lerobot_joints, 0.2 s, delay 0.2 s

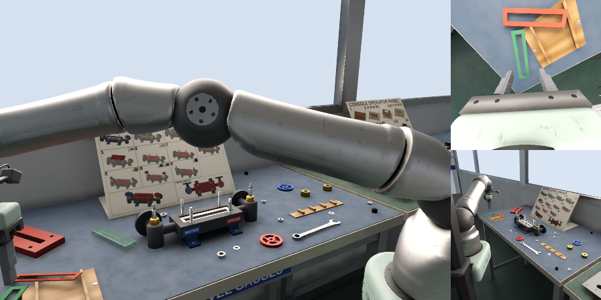R joints 0 68 15 35 -15 78 -90, 762 59 936, -1 0 -100, -99 -15 1, 55. Torso joints 545. Camera 321 472 1262, 12 -96 -24, -99 -12 0
{"j1.pos": -0.2, "j2.pos": 68.2, "j3.pos": 15.3, "j4.pos": 35.3, "j5.pos": -14.5, "j6.pos": 77.9, "j7.pos": -89.7, "grip.pos": 50, "t1.pos": 544.5}

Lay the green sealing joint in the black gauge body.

{"j1.pos": -0.6, "j2.pos": 70.4, "j3.pos": 15.4, "j4.pos": 32.7, "j5.pos": -14.8, "j6.pos": 78.1, "j7.pos": -91.4, "grip.pos": 50, "t1.pos": 544.6}
